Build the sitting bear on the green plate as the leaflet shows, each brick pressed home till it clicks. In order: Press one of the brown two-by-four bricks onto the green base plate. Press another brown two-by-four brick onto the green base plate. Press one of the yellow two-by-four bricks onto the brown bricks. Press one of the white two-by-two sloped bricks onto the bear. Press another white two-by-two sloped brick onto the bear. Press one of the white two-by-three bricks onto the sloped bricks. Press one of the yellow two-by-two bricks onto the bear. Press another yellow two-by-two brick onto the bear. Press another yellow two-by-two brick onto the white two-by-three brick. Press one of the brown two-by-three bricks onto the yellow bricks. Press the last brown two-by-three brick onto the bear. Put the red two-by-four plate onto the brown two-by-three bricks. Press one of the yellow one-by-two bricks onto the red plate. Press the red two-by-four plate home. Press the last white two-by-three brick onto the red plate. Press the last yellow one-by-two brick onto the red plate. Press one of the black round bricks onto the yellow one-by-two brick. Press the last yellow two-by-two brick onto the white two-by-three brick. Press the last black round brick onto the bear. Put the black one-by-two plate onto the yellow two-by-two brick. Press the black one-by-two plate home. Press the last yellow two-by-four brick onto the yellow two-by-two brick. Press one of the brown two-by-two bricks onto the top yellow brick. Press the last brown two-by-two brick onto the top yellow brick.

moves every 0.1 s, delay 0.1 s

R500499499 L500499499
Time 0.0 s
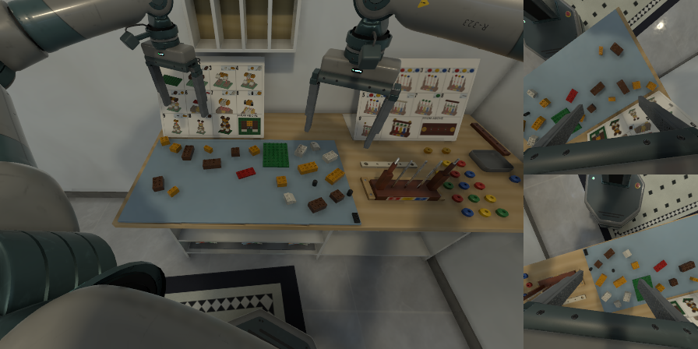C549 R545580349500600500410500544128e610523295 L444589392500600500410500544128e379533339

B501500505
B502500516
L500499499 B504499531
B506499546
R500499498 B507499557
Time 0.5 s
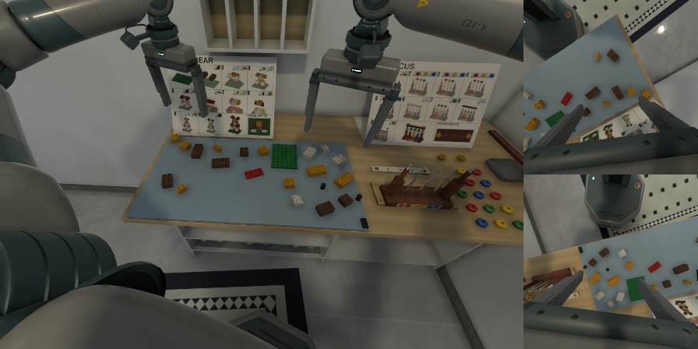C549 R545580350500600500410500544128e609523295 L444589393500600500410500544128e379533339

B508499564
B508499568
B508500568
B508500563
B507499555
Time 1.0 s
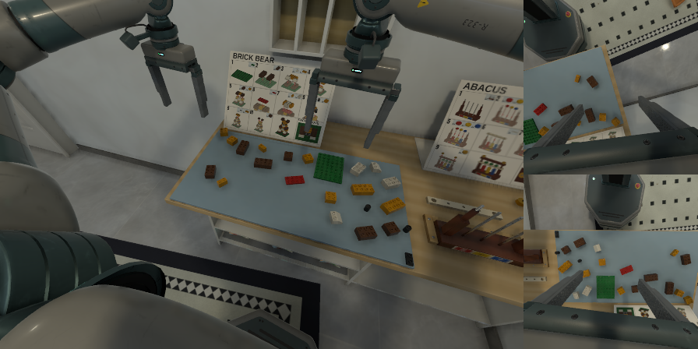C549 R545580349500600500410500544128e610523295 L444589392500600500410500544128e379533339

B505499543
B504500528
B502500513
hold
hold
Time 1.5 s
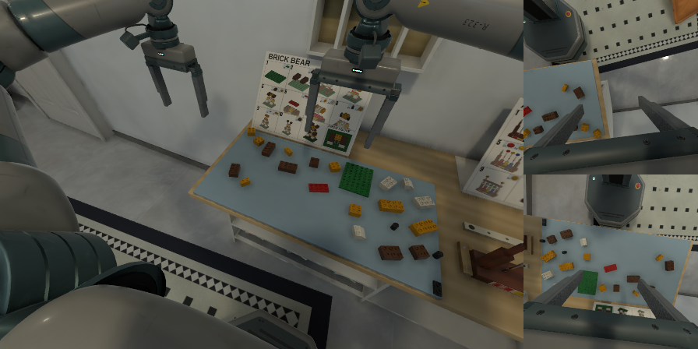C549 R545580349500600500410500544128e610523295 L444589392500600500410500544128e379533339

hold
hold
R506503497500509500500 L500499499
R513508494500520500460
R523515489500535500460
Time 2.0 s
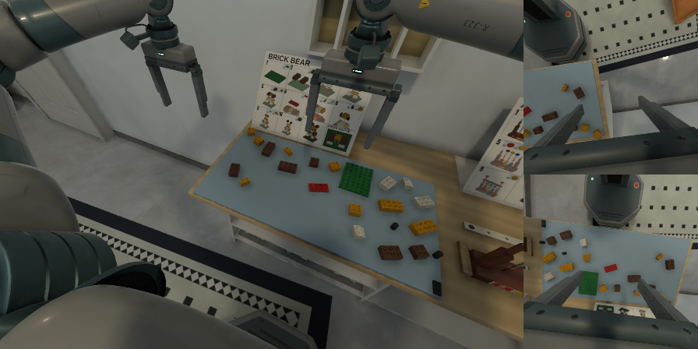C549 R547581349500600500414500551113e612523294 L444589392500600500410500544128e379533339

R530520486500547500460
R534523484500554500460
R535524484500558500500 L502499499
R536525484500559500500e528504479 L507503500
R536525484500559500500 L515509501500500500460
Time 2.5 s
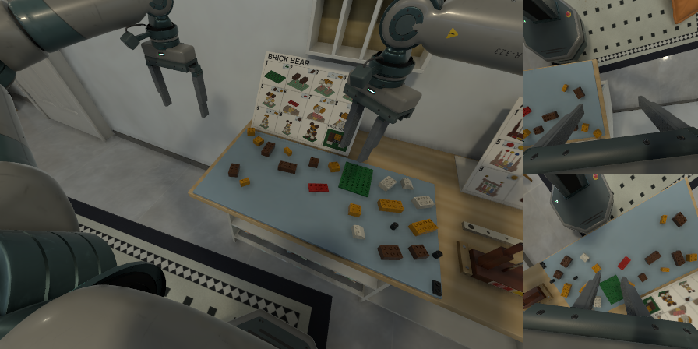C549 R559591343500600500470500595048e623526287 L445589393500600500410500544128e379533339

R536525484500559500500 L526516503500500500460
R536525483500559500500 L535522504500500500460
R536525484500559500500 L540526505500500500460
R536525483500559500500 L543527506
R536525483500560500500e524508476 L543527506
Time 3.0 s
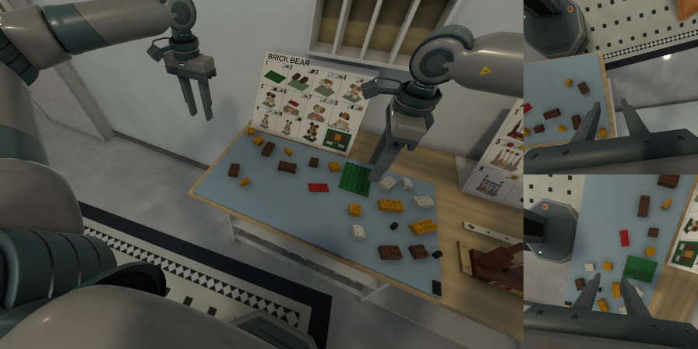C549 R574601337500600500550500586048e634528277 L458598395500600499410500544048e388534346

R536525483500560500500e522506476 L544528506
R536525484500560500500 L544528505501499500500
R536524484500559500500 L544528505e537504521
R536525484500559500500 L544528505e538505520
R536525484500559500500 L544528506e541505520
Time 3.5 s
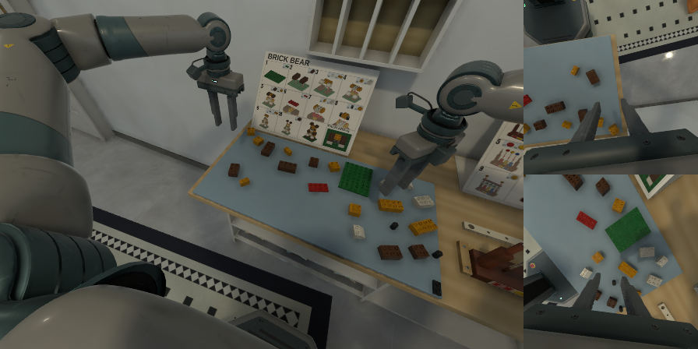C549 R588612331500600500598500520048e643531267 L475610397499600500410500543048e402535355

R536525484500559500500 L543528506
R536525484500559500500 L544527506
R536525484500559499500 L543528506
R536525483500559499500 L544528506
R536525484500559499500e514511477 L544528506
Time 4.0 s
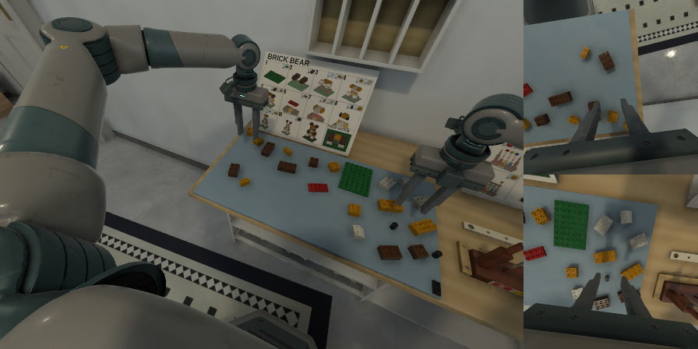C549 R603623325500600500581500441048e650536256 L493622400499600500410500543048e419539362

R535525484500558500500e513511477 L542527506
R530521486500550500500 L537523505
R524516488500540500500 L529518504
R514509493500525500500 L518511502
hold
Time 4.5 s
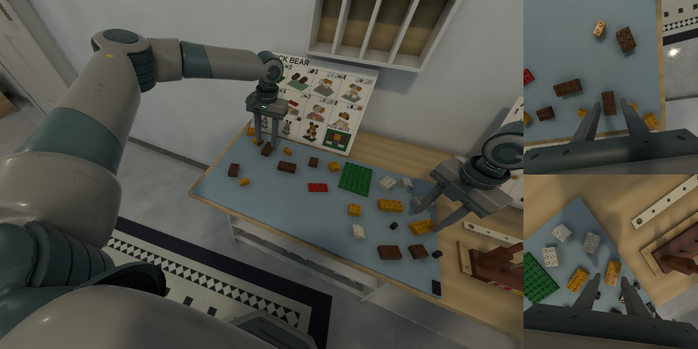C549 R614631320499600500528500404048e654540248 L507631402499600500410500543048e432544365

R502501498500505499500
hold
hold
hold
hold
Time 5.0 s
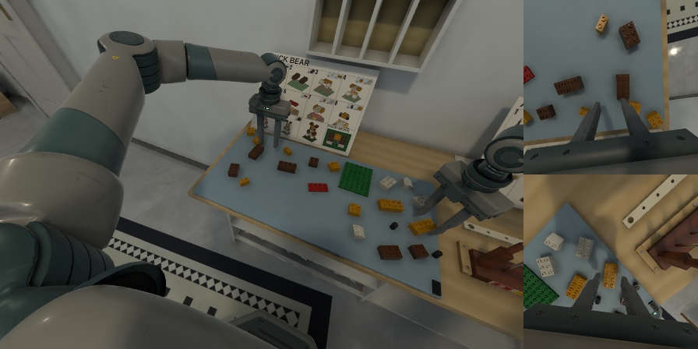C549 R615631320500600500524500403048e654540248 L508631403500600500410500543048e433545365

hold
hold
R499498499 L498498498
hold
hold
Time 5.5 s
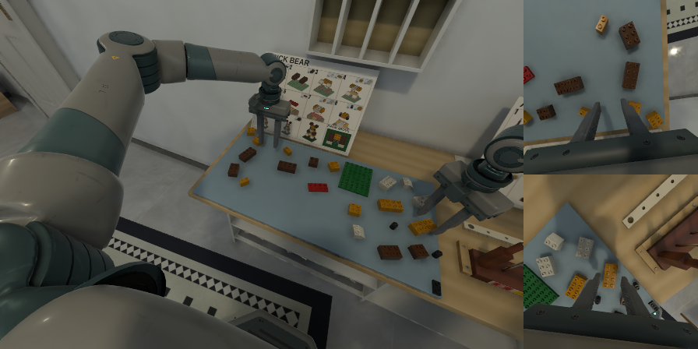C549 R615631320500600500524500403048e654540248 L507631402500600500410500543048e433545365

hold
hold
L490498496500504500500
L479497492500508500500
L463496486500515500500e463497492
L453496482500519499500e454496489
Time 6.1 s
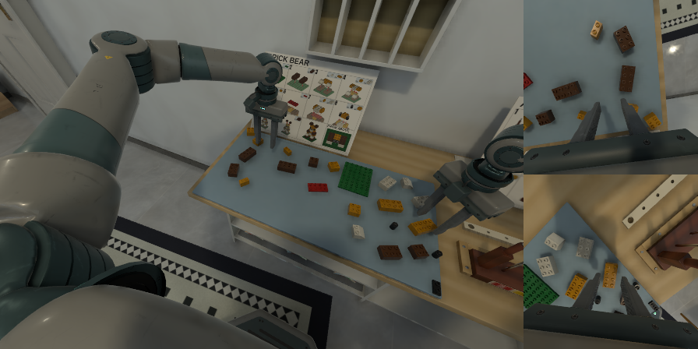C549 R614631319500600500524500403048e654540248 L502631400500600500413500550048e426544364

L453499482500519500500
L461502485500516500500
L476503490499511500500
hold
hold
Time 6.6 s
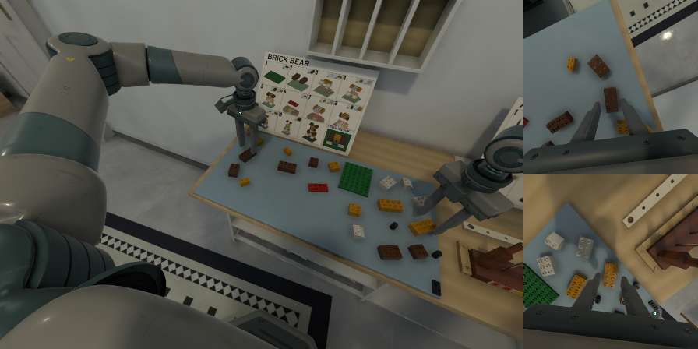C549 R615631320500600500524500403048e654540248 L488631396501600500425500566048e413544360

hold
hold
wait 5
L500511499
L500521499
L500523499
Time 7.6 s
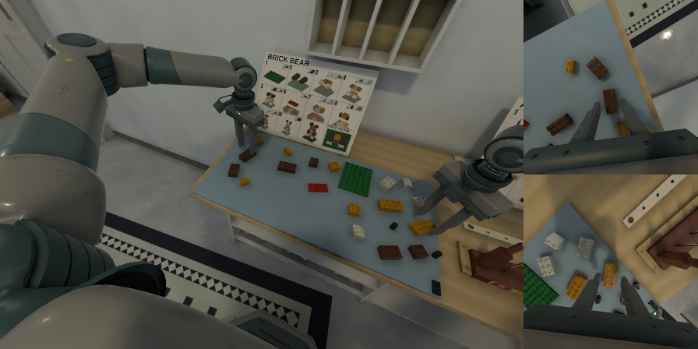C549 R615631320500600500524500403048e654540248 L488633396500600500426500567048e413546360

L500516500
hold
R499499499 L500503499501500500460
L500501499501500500460
L500502499500500500467
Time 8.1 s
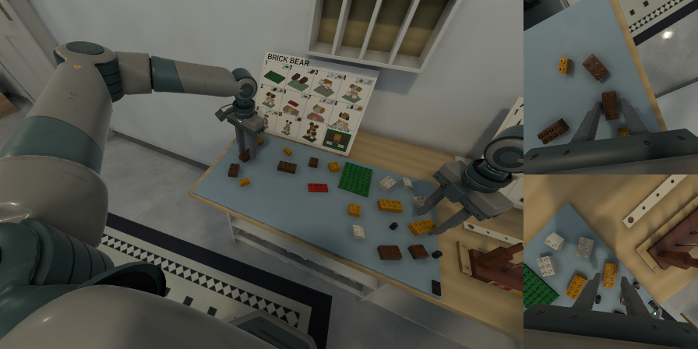C549 R615631320500600500524500403048e654540248 L488639396500600500426500567031e413548361

hold
hold
hold
L506493497500503500500
L514484494500506500500
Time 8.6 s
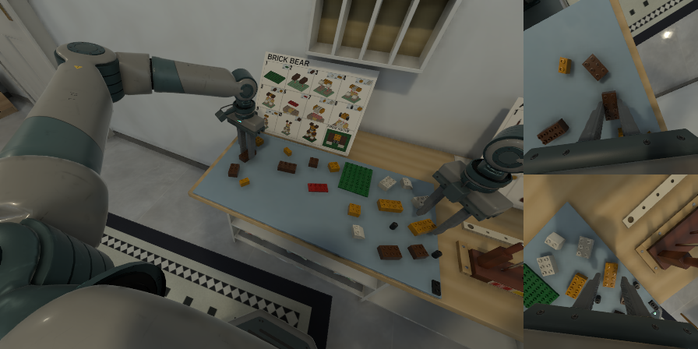C549 R614631320500600500524500403048e654540248 L488639396500600500426500567030e414548361

L532475487500513500500e524488507
L548473480500519500500e538484510
L561480475500525500500
L568488472500528500500
L572494471500530500500
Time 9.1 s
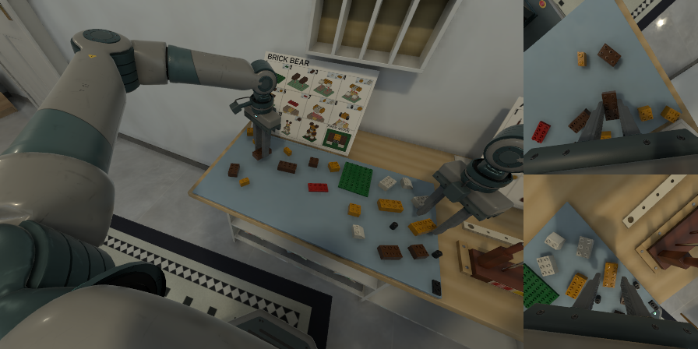C549 R614631320500600500524500403048e654540248 L507630388500600500446500584030e427543364

L573498470500530500500e565500508
L573499470500530499500
L574499470501530499500
L573499470500530499500
L573499470500530499500e571504494
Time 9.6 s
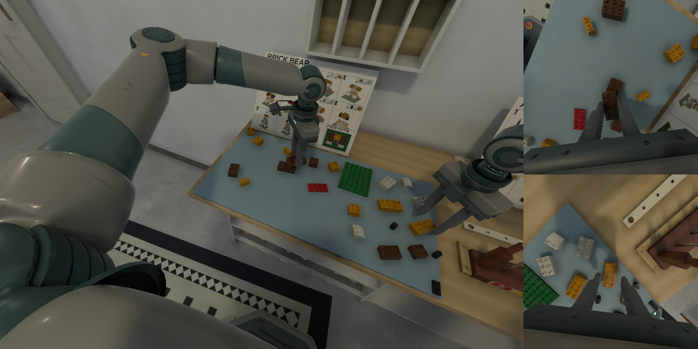C549 R614631320500600500524500403048e654540248 L537630376500600500486500599030e454544366

L573499470500530499500
L574499470501530499500
L573500470501530499500
L570503471501529499500e570511480
L558508476500524499500e558513480
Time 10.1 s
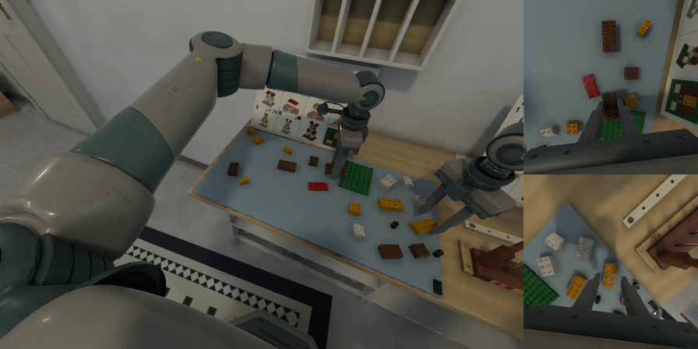C549 R614630320500600500524500403048e654539248 L566630364499600499528501596030e483546360

L543511482500518499500e546513483
L525511489501511499500
hold
hold
hold
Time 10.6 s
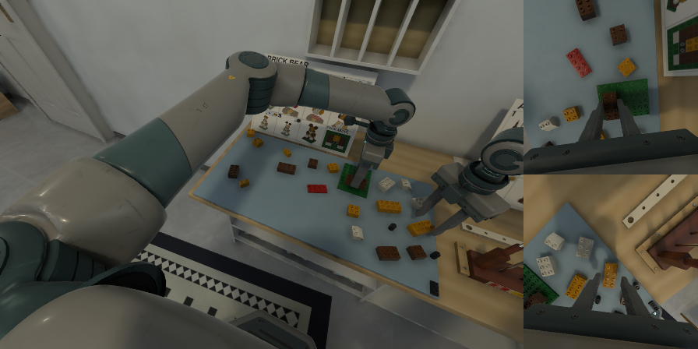C549 R614633320500600500524500403048e654541248 L578636360500600500544500590030e494551356

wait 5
L499499500
L499499501
hold
hold
hold
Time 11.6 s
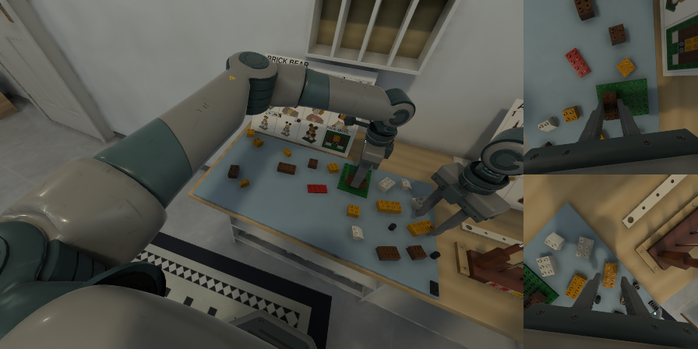C549 R614633320500600500524500403048e654541248 L578636360500600500544500590030e494551356

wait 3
L498501500
L498503500
L498504500
L499504500
L499505499
L499506499
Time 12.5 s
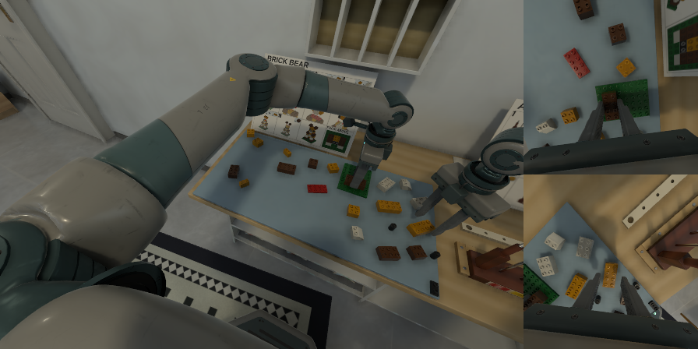C549 R614633320500600500524500403048e654541248 L578637360500600500544500590030e494552356

L499509499
L499513499
L499514499
hold
hold
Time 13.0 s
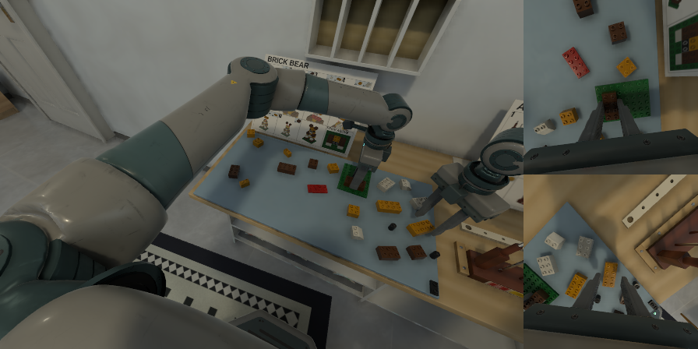C548 R614633320500600500524500403048e654541249 L578639361500600501544499590030e495554356

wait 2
L498505499
L498500499
hold
L499499499500500500518
hold
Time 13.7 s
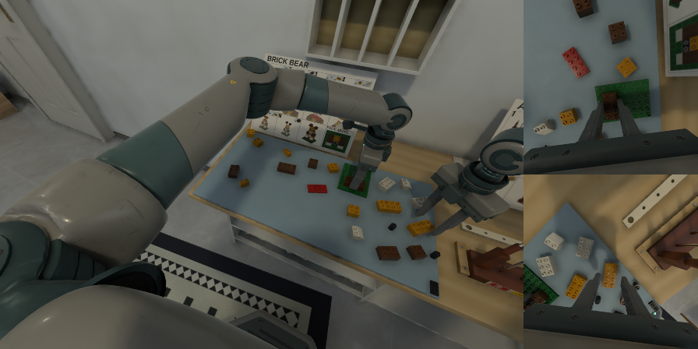C549 R614633320500600500524500403048e654541248 L578639360500600500544500590030e494553356

hold
hold
hold
hold
L498497500
L495490501
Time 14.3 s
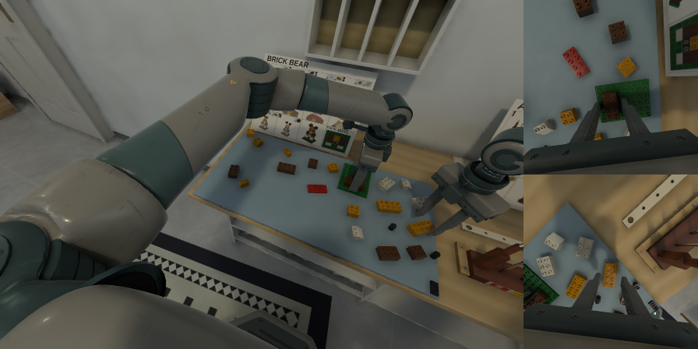C549 R614633320500600500524500403048e654541248 L578639360500600500544500590048e494553356

L489483503500499500500
Re499500502 L472480509500498500500e475487511
L454483515499496500500e458486516
L438488520499495500500
L429493523499494500500
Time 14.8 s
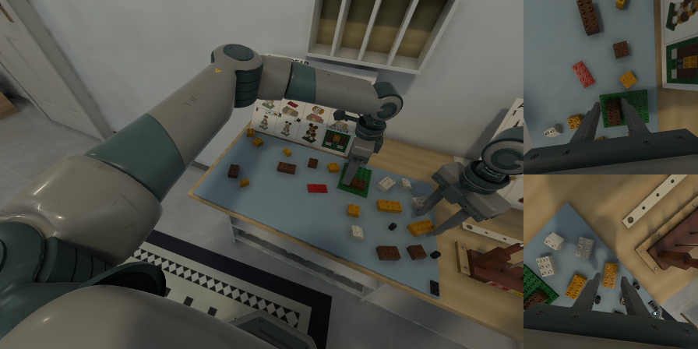C549 R614631320500600500524500403048e654540248 L566631365500600500540500591048e482547361

L425495524500494500500
L424497524500494500500e431497513
L424498525500494501500e432496509
Re500501503 L426499524499495501500e435497504
L436503520499496501500e446502502
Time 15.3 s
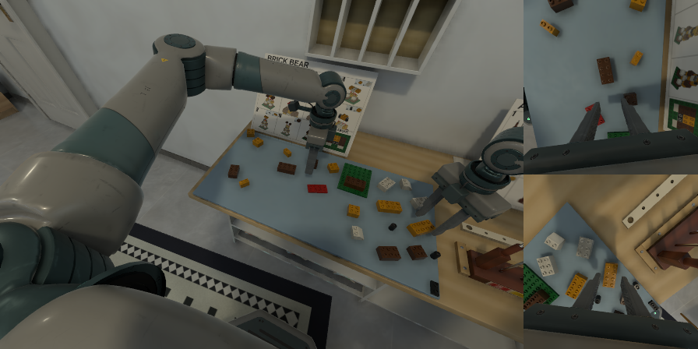C549 R614634320500600500524500403048e654541248 L536632375500600500533500594048e453547366

L450506515499496500500e458504499
L470504509
hold
hold
hold
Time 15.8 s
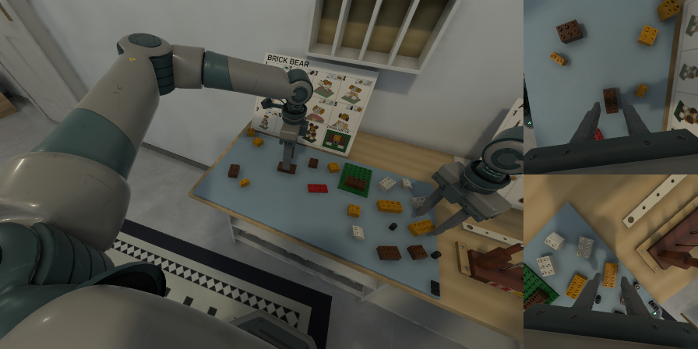C549 R614632320500600500524500403048e654541248 L524632379501600499529500596048e441546366

hold
L499499499
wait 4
L500499499
hold
hold
L500511499
L500521499
L499522499
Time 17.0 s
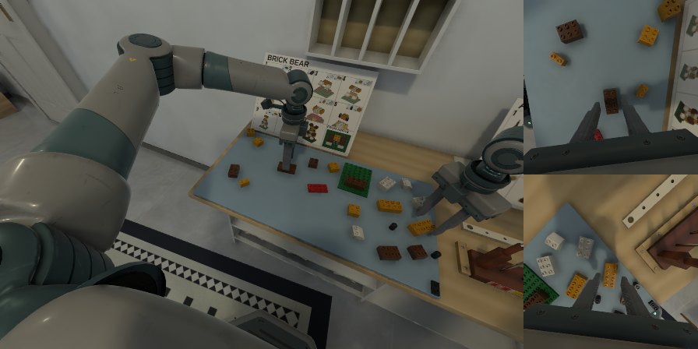C549 R614632320500600500524500403048e654541248 L524635379500600500529500596048e442547366

L499516499
L499508500
L499503500501500500460
L499502500501500500460
L500502499500500500463
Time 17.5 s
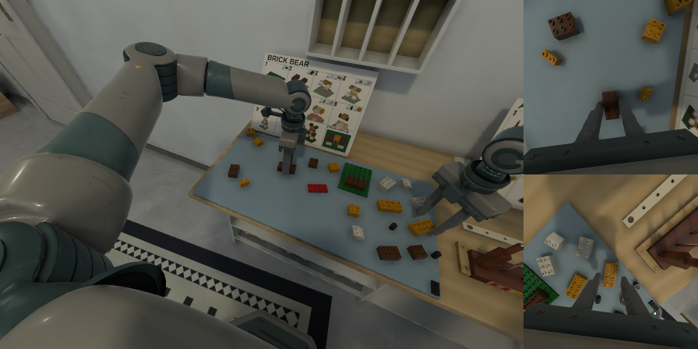C549 R614632320500600500524500403048e654541248 L523639379500600500529500596031e442550366

hold
hold
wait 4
L506493498500501500500
L516484498
L536475497500503500500
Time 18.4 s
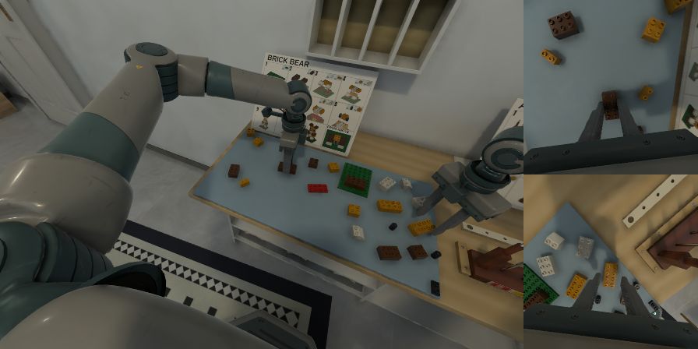C549 R614632320500600500524500403048e654541248 L525638379500600500530500595030e444549366

L554472495500504500500e553488499
L568477494501505500500e568490496
L576485494501505500500e578497492
L580491493501506500500e581503486
Re499500502 L581493493501506500500e583506481
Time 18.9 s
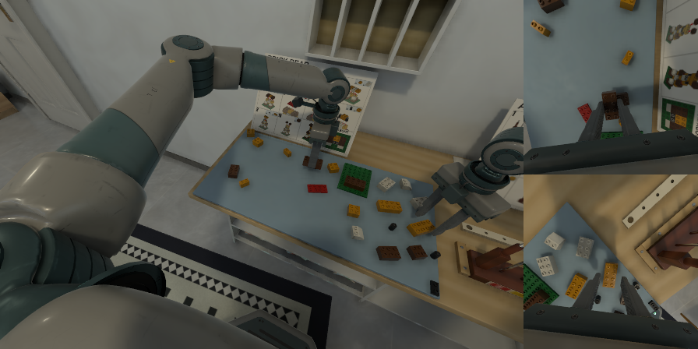C549 R614633320500600500524500403048e654541248 L551631377499600499536501593030e469547364

L581495493501506499500e584508475
L579495493501505499500e583509469
L567500493501505499500e572512469
L552503494e558513471
L531504497
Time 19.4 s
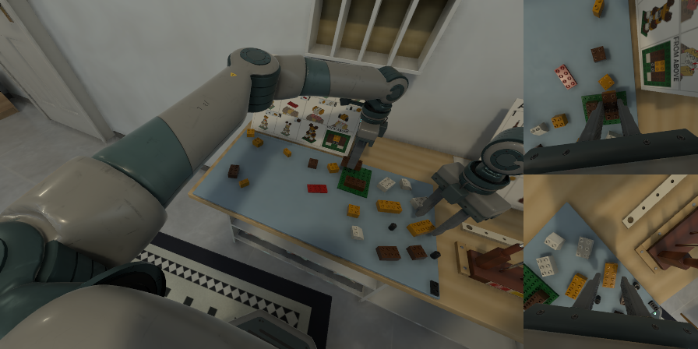C549 R614633320500600500524500403048e653541248 L581630375499600499543501590030e499551353

L515502499501501499500
L504500500
hold
hold
hold
hold
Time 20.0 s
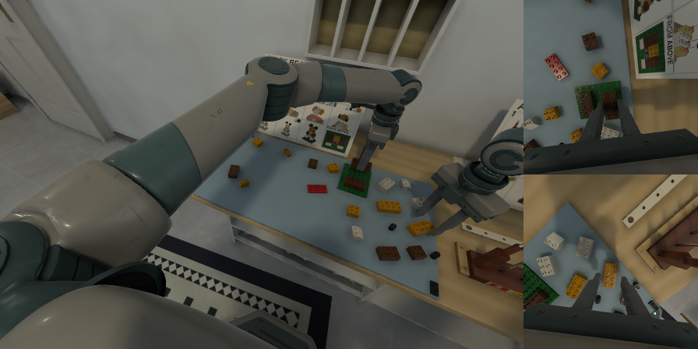C549 R614633320500600500524500403048e654541248 L585631374500600500544500590030e504552351

hold
hold
L498499500
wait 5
R499511501 L498506499
R499521502500499500500 L498512500
R499523501 L498516500
R500517501 L499514500
